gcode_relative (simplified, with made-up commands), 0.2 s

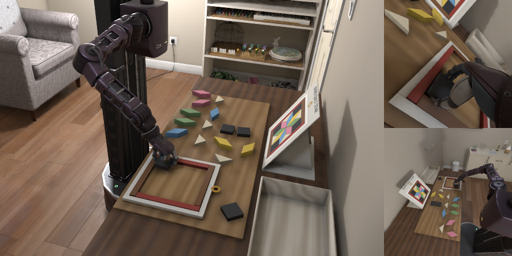R 407 -471 48, -9 -2 -100, 98 19 -10, 52, tips 13 7 104, 20 72 105, 5 72 105, -8 35 51, -18 34 46. Base. Camera 920 -1322 824, -36 76 -54, 89 45 3

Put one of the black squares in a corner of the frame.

G91 G1 X0.1 Y0.0 Z-4.4 A0.0 B0.0 C0.0 S37.1
